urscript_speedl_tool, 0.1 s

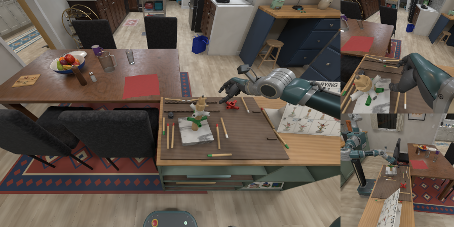R 233 407 446, -47 88 11, 20 -1 98, 37, tips 15 11 125, 15 82 126, 6 44 74, -10 40 66, -22 39 59. Base. Head 0 50. Camera 669, 0 77 64, 100 0 0

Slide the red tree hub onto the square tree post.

speedl(in_tool([-0.136, 0.131, 0.059, -0.58, 0.07, 1.01]), a=5)
rq_move(156)
set_thumb([0.000, 0.000, 0.000])
set_index([0.000, 0.000, 0.000])
set_middle([0.000, 0.000, 0.000])
set_ring([0.000, 0.000, 0.000])
set_little([0.000, 0.000, 0.000])
set_base([0.000, 0.000, 0.00])
set_head([0.00, 0.00])
